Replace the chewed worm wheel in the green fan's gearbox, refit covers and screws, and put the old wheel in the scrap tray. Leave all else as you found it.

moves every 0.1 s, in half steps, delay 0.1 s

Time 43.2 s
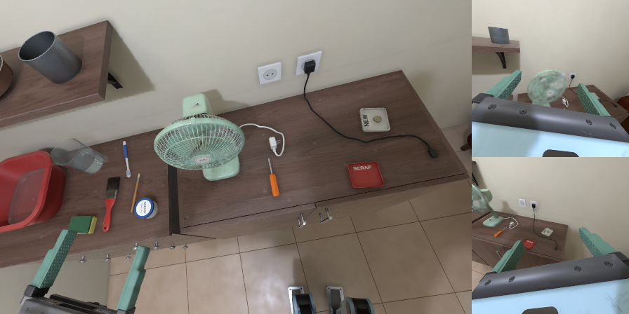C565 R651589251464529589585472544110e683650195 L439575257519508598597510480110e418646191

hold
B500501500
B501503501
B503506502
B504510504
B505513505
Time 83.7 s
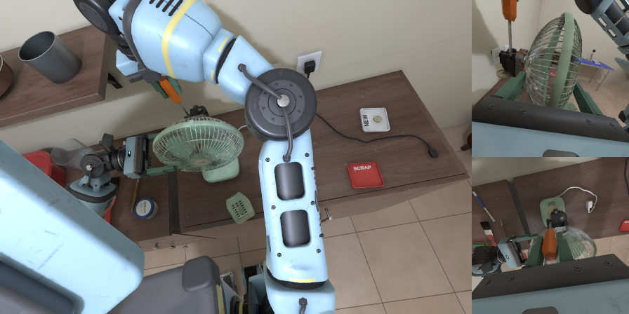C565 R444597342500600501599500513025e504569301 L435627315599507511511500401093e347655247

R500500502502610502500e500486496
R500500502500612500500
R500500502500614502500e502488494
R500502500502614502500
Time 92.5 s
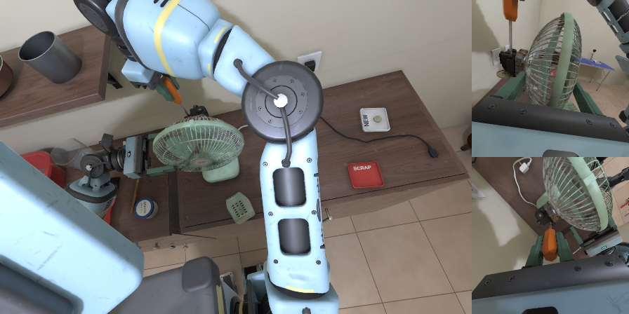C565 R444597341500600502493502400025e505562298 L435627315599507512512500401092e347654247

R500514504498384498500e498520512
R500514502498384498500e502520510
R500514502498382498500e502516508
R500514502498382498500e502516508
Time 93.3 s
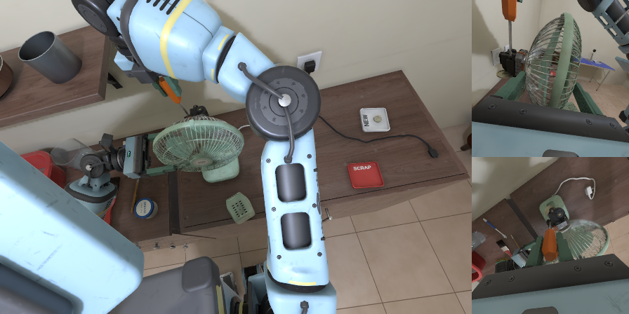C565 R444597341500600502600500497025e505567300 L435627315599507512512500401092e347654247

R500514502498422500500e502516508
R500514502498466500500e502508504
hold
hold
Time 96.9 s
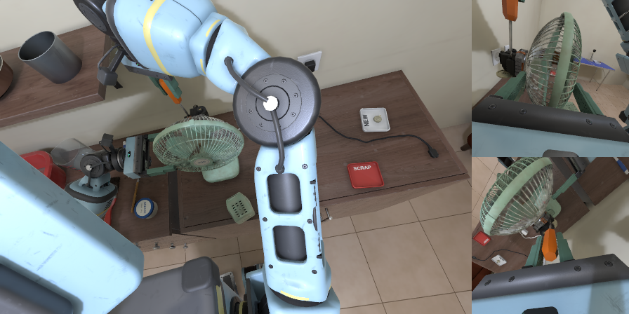C565 R444597341499600501405499530025e504557295 L435627315599507512512500401092e347654247

R502514502498390498500e504518512
R500514502498386498500e504524514
R500514502498384498500e502520512
R500514502498382498500e502520512
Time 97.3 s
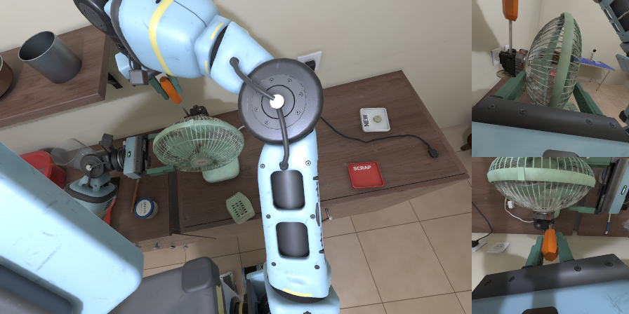C565 R444597341499600502413500450025e505559296 L435627315599507512512500401092e347654247

R500514502498382498500e504522512
R500514504498384498500e502522512
R500514504498384498500e502520510
R500514504498382498500e500518510
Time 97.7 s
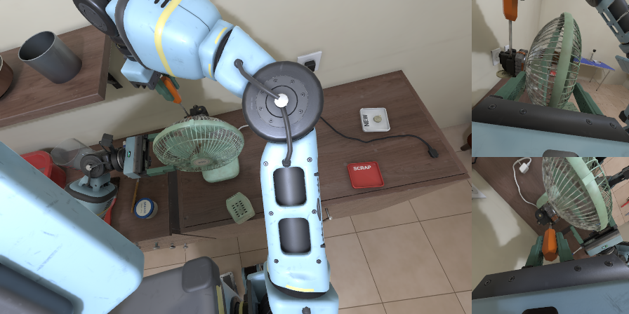C565 R444597341500600502481501402025e505562298 L435627315599507512512500401092e347654247

R500514502498382498500e502518510
R500514502498384498500e502518510
R500514502498384498500e500518510
R500514502496384498500e500520508
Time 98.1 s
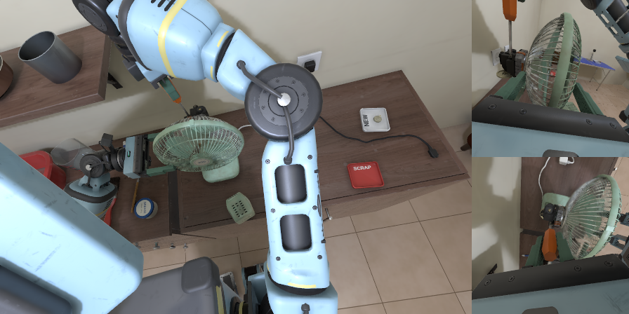C565 R444597341500600502563502422025e505565299 L435627315599507512512500401092e347654247

R500514502496384498500e500518508
R498514502498384498500e500518508
R498514502498382498500e500518508
R500514502496386500500e500516508
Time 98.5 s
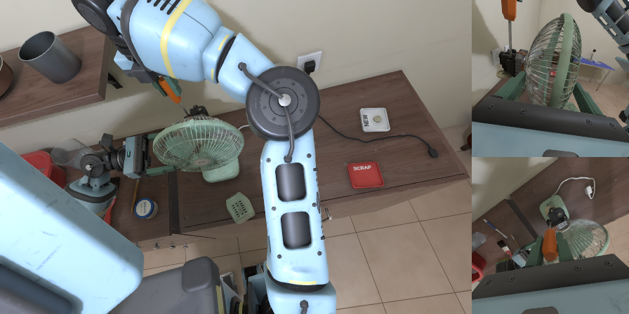C565 R444597341500600502600500497025e505567300 L435627315599507512512500401092e347654247

R500514502496422500500
R500514502498468500500
hold
R500514502498496500500
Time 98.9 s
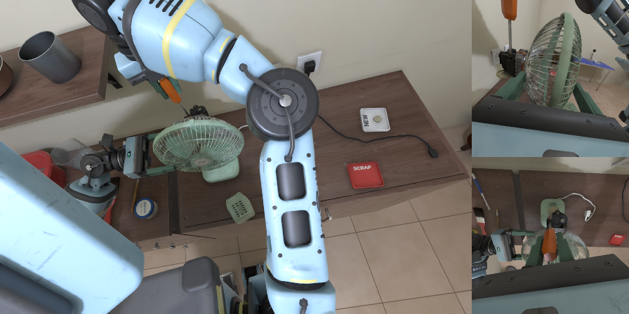C565 R444597341500600502592499540025e504569301 L435627315599507512512500401092e347654247

hold
hold
R500508502498522500500
R500502502498548500500e498486494
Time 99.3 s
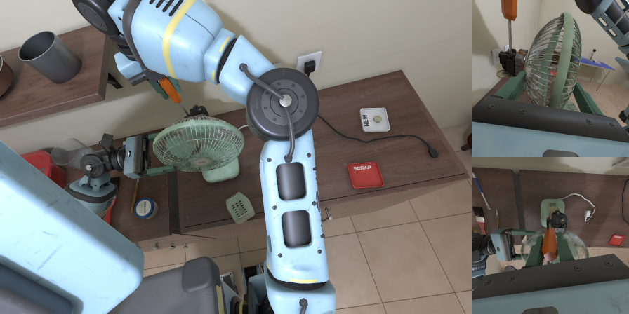C565 R444597341500600502592500539025e504569301 L435627315599507512512500401092e347654247

R500500502500578500500e498476490
R500500502500602502500
R500500502500610502500e500488494
R500500502500612502500
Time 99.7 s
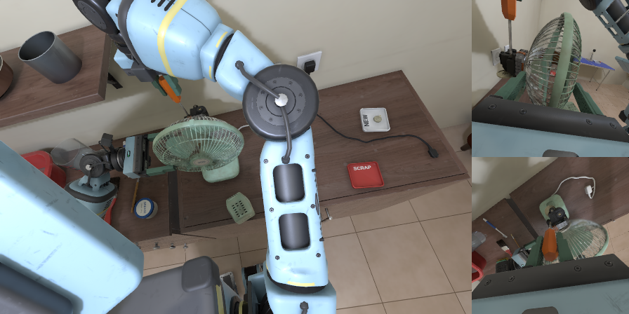C565 R444597342500600501597500476025e504566300 L435627316599507512512500401093e347654247

R500500500502614500500e502486492
R502502500502614500500
R502500502502614502500e502484492
R502500502500614502500
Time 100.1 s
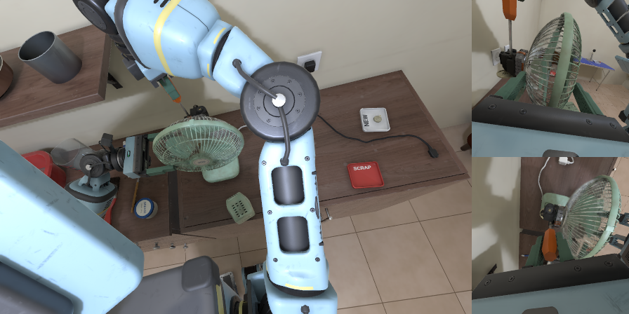C565 R444597342500600501545501411025e504563298 L435627316599507512512500401093e347654247

R500500500500614500500e498484490
R500502500502612500500
R500500500502612500500e498484490
R502502500500614502500
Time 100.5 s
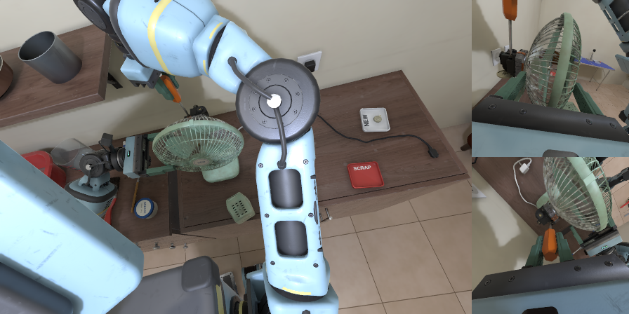C565 R444597341500600501462501408025e504559296 L435627316599507512512500401092e347654247

R500500500500610502500
R500500500500606500500
R500500500500606500500
R500500500500610500500e494482488
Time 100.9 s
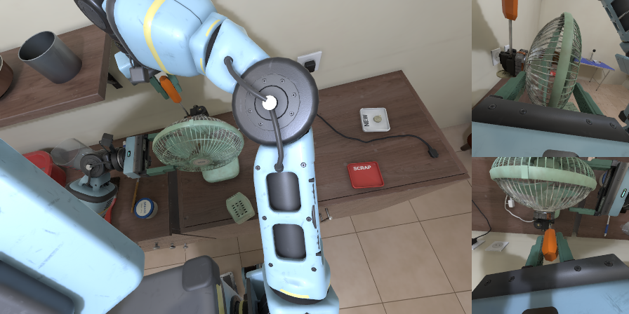C565 R444597341500600501406500466025e504557295 L435627316599507511511500401092e347654247

R500500500502612500500
R500500500502614500500
R500502502500614502500e492484488
R500502502500614502500
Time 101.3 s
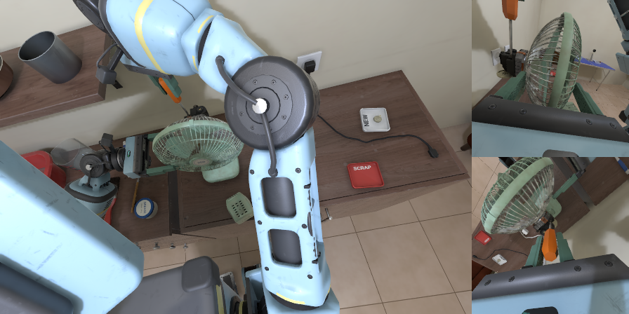C565 R444597341500600501413499549025e503554293 L435627316599507512512500401092e347654247

R500500502502614500500
R500500500502608500500e490482488
R500506500500556500500
R500512498500486500500e512518516
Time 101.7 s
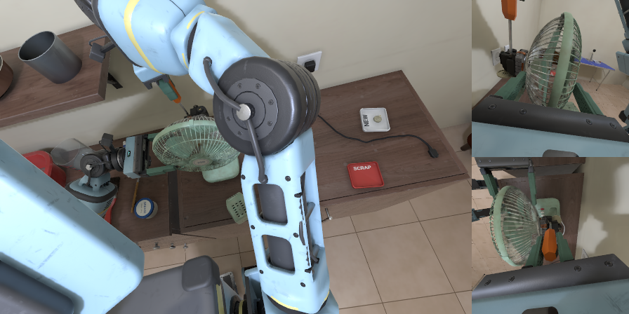C565 R444597341500600501474499596025e501550290 L435627316599507512512500401092e347654247

R500514498500432498500
R502514500498402498500
R502514502496388498500
R502514502496384498500e506524516
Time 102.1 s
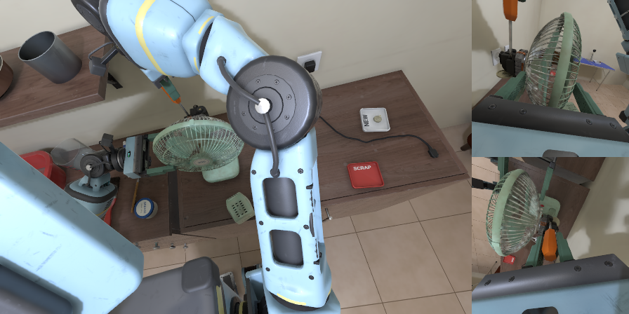C565 R444597341500600502428498570025e503554293 L435627315599507512512500401092e347654247

R502514502496386498500e504518512
R502514502498392498500e504512508
R502514502498392498500e504514510
R502514502498386498500e504520514
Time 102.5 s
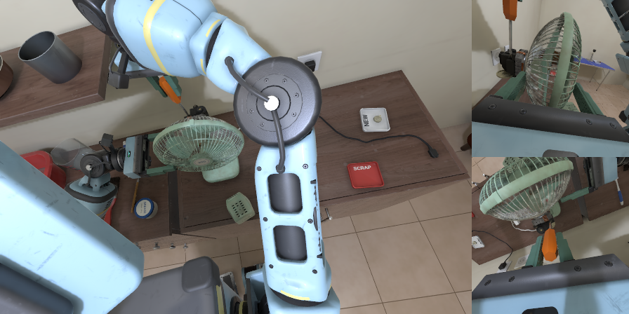C565 R444597341499600502400499495025e504557295 L435627315599507512512500401092e347654247

R502514502496384498500e504520512
R502514502496384496500e502522512
R500514502498384496500e502522512
R500514502498384498500e502520512
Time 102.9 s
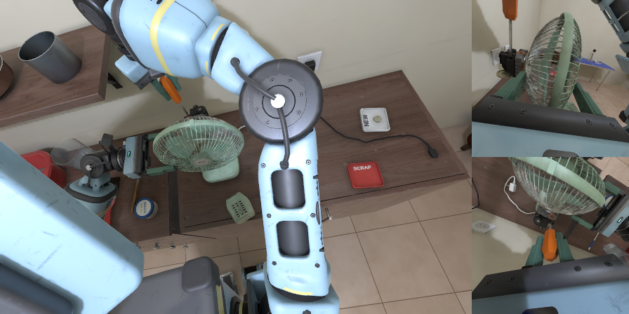C565 R444597341500600502439501421025e505560297 L435627315599507512512500401092e347654247

R500514504496382498500e500520510
R500514504496382498500e500520510
R500514502498384498500e500520512
R500514502498384498500e502520510
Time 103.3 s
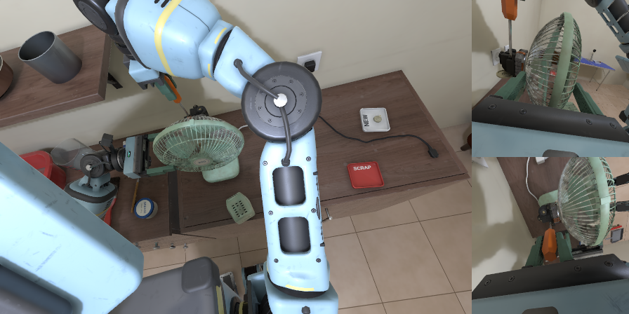C565 R444597341500600501520501402025e505563298 L435627315599507512512500401092e347654247

R500514502498384498500e500518510
R500514502498384498500e502516508
R500514502498382498500e502518508
R500514502496382498500e500518508
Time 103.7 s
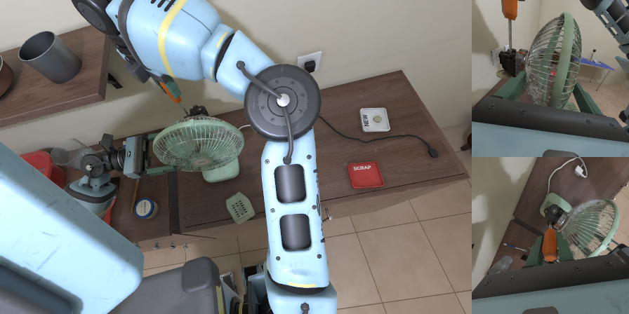C565 R444597341500600502587501452025e505565299 L435627315599507512512500401092e347654247

R500514502496384498500e500518508
R500514502496384498500e502516506
R500514502498414500500
R500514502498460500500
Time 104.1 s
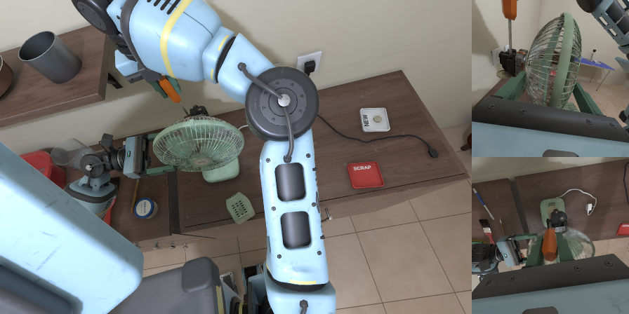C565 R444597341500600502595499532025e504567301 L435627315599507512512500401092e347654247

R500514502
hold
hold
R500510502498512500500
R500504502498534500500
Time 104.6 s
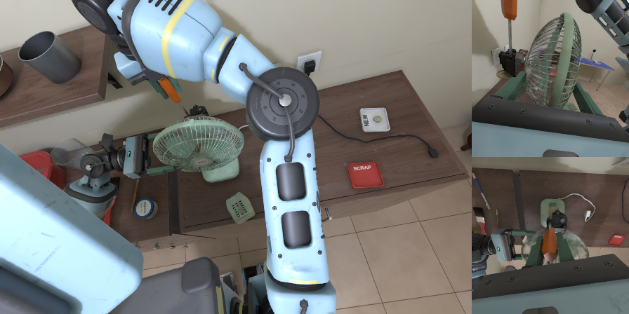C565 R444597341500600502591500541025e504568301 L435627315599507512512500401092e347654247

R500500502498564500500
R500500502500594500500e500490494
R500500502500610502500
R502500502502612502500e504488494
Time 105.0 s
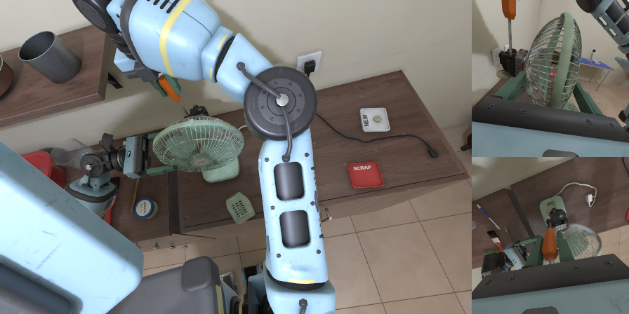C565 R444597342500600501600500495025e504567300 L435627316599507511511500401093e347654247

R500500500502612502500
R500500500502614502500
R500500502500614502500e500486494
R502500502500614502500
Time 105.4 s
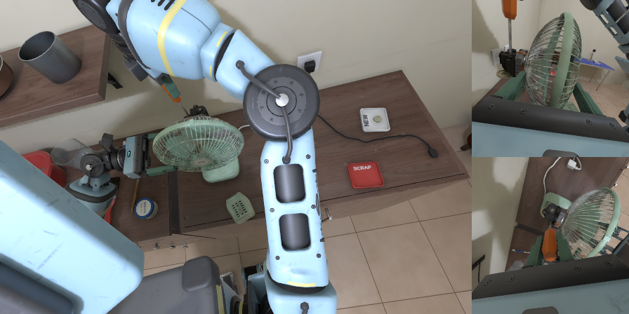C565 R444597342500600501561501421025e504565299 L435627316599507511511500401092e347654247

R500502500500614500500
R500502500500614500500e498486492
R500502500500614500500
R500500500502612500500
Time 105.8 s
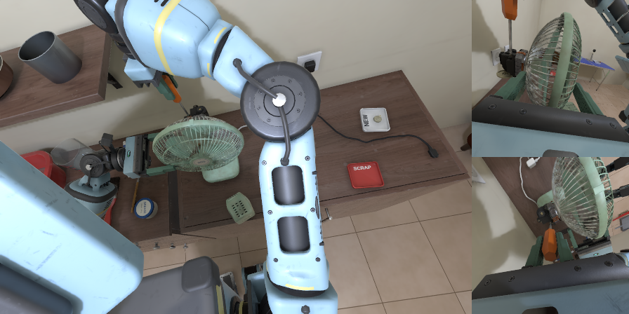C565 R444597342500600501479501402025e504562298 L435627316599507512512500401092e347654247

R500500500502612502500e500484492
R500500500502614502500
R500500500500614502500e498484490
R500502500500614500500
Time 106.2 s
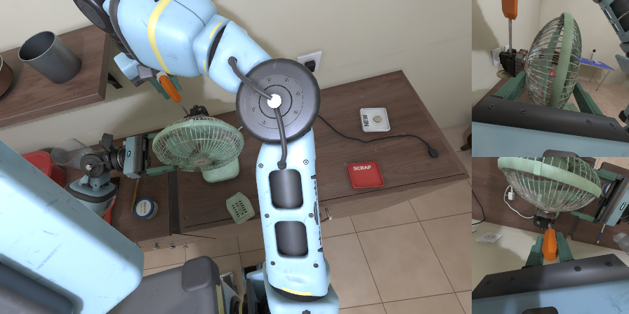C565 R444597341500600501412500452025e504559296 L435627316599507512512500401092e347654247

R500500500500614500500e496486490
R500500500500614500500
R500500500500612502500e494482488
R500502500502612500500
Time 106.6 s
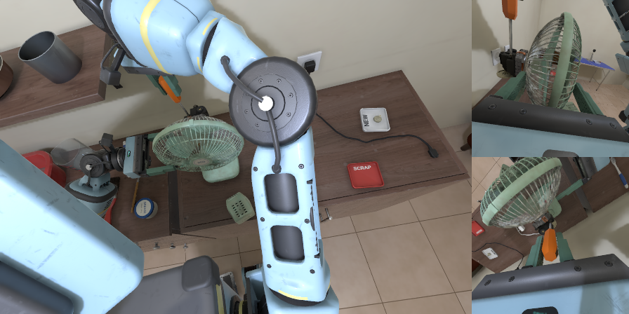C565 R444597341500600501407500536025e503556294 L435627316599507512512500401092e347654247

R500500500502614500500e492480486
R500500502500612500500
R500504500500568500500
R500512500500500500500e510514510
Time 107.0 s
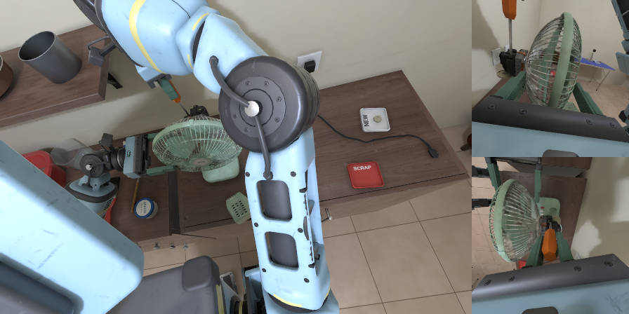C565 R444597341500600501466499594025e501552291 L435627316599507512512500401092e347654247

R502514498500444500500
R502514500498406500500
R502514502496388498500e506524516
R502514502496384496500e502522514
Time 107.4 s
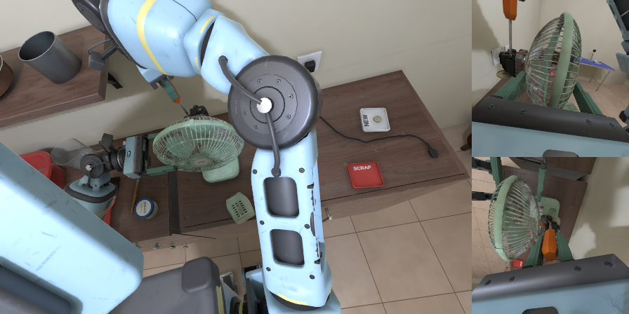C565 R444597341499600502440498580025e504555293 L435627315599507512512500401092e347654247

R502514500498386498500e504516512
R502514502498390498500e504512508
R502514502496390498500e502516510
R502514502496388498500e504520512
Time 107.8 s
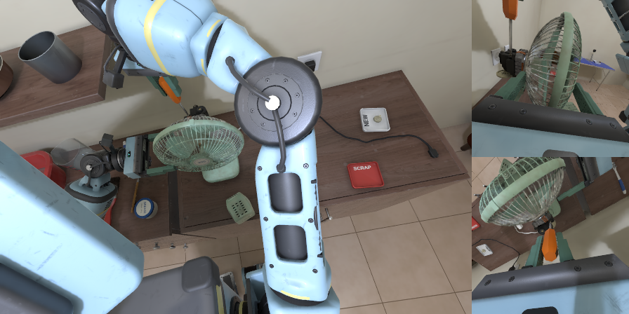C565 R444597341499600502400499509025e504557295 L435627315599507512512500401092e347654247

R502514502498384498500e506520512
R500514502498384498500e504522512
R500514502498384498500e500522514
R500514502498382498500e500520512
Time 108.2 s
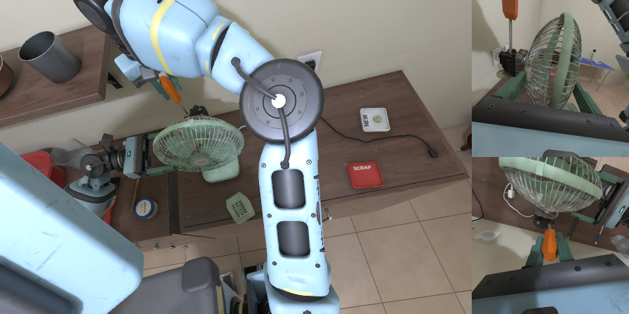C565 R444597341499600502427501431025e505560297 L435627315599507512512500401092e347654247

R500514502498382498500e502522512
R500514502498384498500e500520512
R500514504496384498500e500518508
R500514502496384498500e500518508
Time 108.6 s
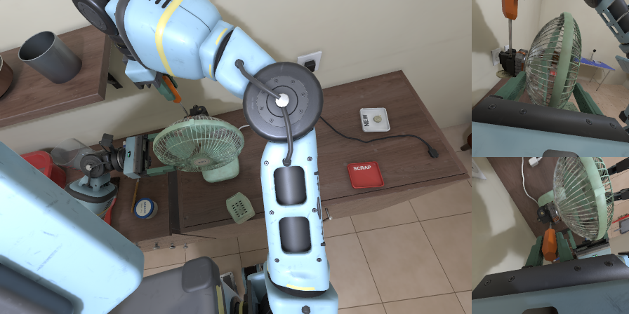C565 R444597341500600502505502400025e505563298 L435627315599507512512500401092e347654247

R500514502498382498500e500518510
R500514502498382498500e500518510
R500514502498384498500e502518508
R500514502498384498500e502518508
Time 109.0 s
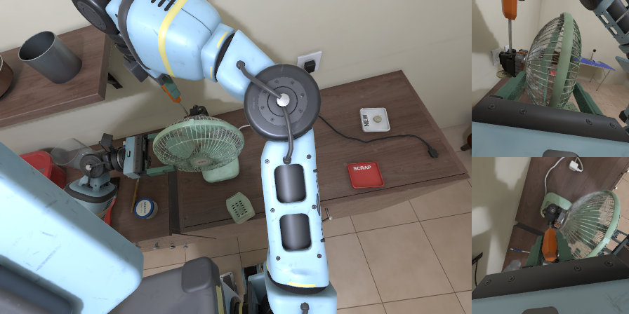C565 R444597341500600502579501439025e505566300 L435627315599507512512501401092e347654247

R500514502496382498500e500520508
R500514502496382498500e498516508
R500514500498406500500e502514508
R500514500498450500500
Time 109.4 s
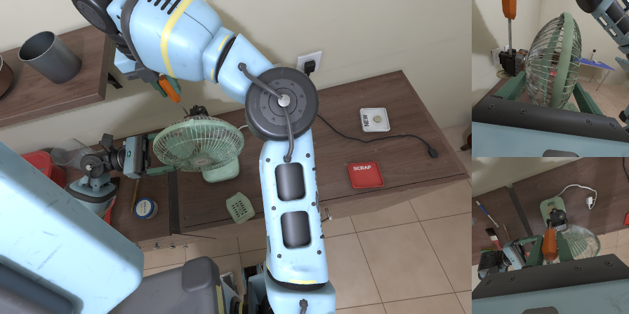C565 R444597341500600502598500521025e504568301 L435627315599507512512500401092e347654247

hold
hold
R500508502496522500500e500498498
R500502504498548500500e496482492
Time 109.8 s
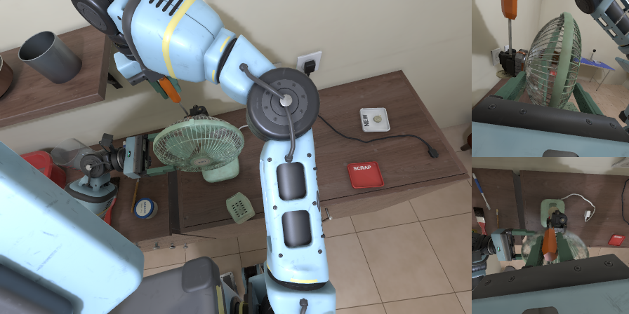C565 R444597341500600502591499541025e504568301 L435627315599507512512500401092e347654247

R500500502498576500500
R500500502500600502500e502484492
R500500500500612502500
R500500500502614500500
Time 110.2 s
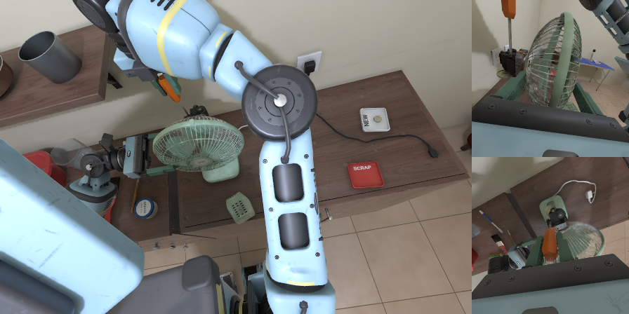C565 R444597342500600501599500487025e504565299 L435627316599507511511500401093e347655247

R500502502500614500500e500486492
R502500502500614502500
R502500500502612502500
R502502500502612500500e500488494
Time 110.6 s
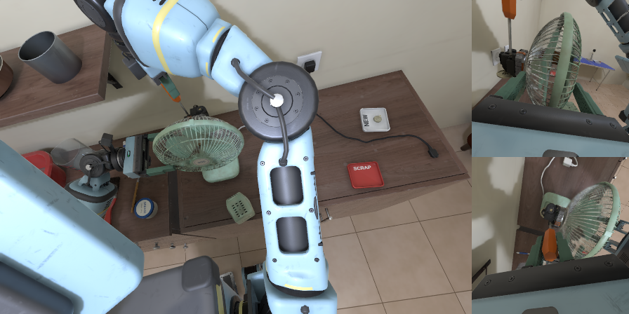C565 R444596342500600501554501416025e504562298 L435627316599507512512501401092e347654247

R500500500500614500500
R500500500500614500500e498484490
R500502500500614500500
R502500500502612500500e498484490
